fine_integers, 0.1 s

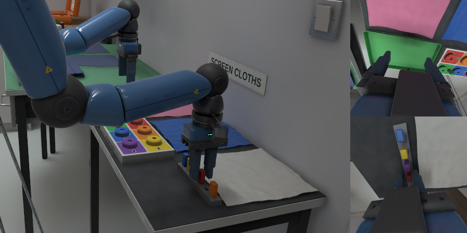R 516 -164 42, 0 0 -100, 100 2 0, 27. L 492 407 130, 0 0 -100, 0 -100 0, 94. Base. Camera 127 -882 472, 38 86 -34, 92 -38 7
51596,-16421,4230,-21995,-22390,24,2675,49178,40684,13000,31415,1,-7,9400,0,0,0

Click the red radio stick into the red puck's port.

51610,-16417,4300,-22000,-22394,15,0,49182,40685,12993,31415,1,-5,9400,16,18,2
